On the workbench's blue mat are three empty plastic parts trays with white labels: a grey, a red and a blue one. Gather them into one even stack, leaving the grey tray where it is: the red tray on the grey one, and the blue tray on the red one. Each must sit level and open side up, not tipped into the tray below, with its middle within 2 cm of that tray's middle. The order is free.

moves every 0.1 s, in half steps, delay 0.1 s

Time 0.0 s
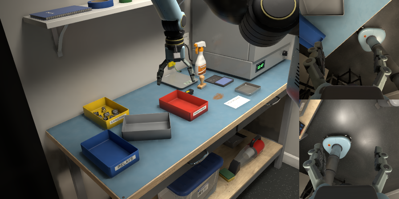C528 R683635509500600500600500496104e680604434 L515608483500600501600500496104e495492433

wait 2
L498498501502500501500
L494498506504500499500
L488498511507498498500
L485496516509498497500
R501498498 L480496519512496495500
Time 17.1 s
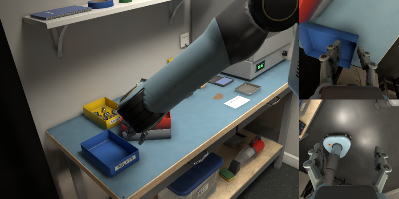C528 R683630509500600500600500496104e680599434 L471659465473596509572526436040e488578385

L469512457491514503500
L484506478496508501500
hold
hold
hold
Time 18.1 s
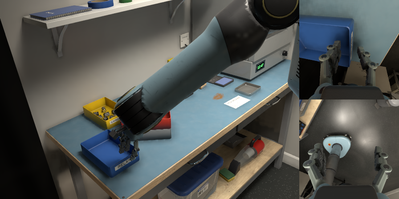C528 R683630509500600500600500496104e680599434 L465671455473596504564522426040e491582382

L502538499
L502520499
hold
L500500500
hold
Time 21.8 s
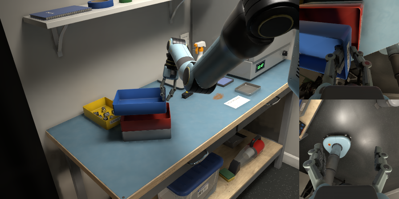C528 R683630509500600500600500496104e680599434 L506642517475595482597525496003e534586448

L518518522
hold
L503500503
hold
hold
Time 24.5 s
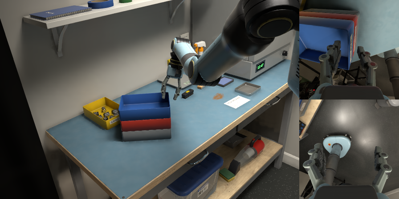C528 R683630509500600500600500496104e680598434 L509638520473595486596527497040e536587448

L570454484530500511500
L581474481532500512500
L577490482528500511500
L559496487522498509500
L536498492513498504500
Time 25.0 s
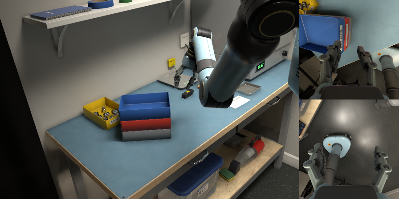C528 R683630509500600500600500496104e680598434 L526629516464593511593536505040e547601434

L516500496506500502500
hold
L501500498
hold
hold
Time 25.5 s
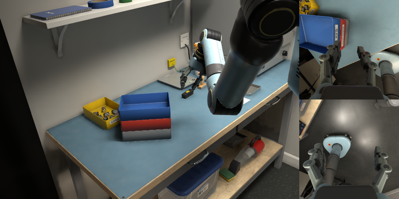C528 R683630509500600500600500496104e680599434 L529628516463592514593537507040e549602432

hold
hold
hold
hold
hold
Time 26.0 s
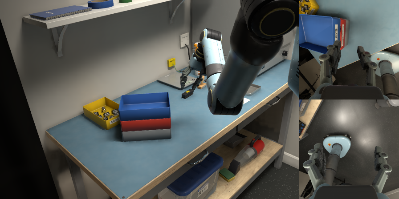C528 R683630509500600500600500496104e680599434 L529628516463592514593537507040e549602432

hold
hold
hold
hold
hold
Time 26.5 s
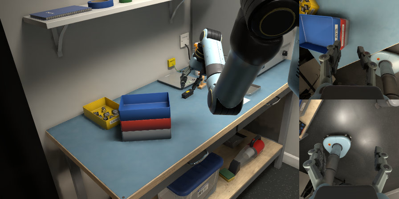C528 R683630509500600500600500496104e680599434 L529628516463592514593537507040e549602432

done
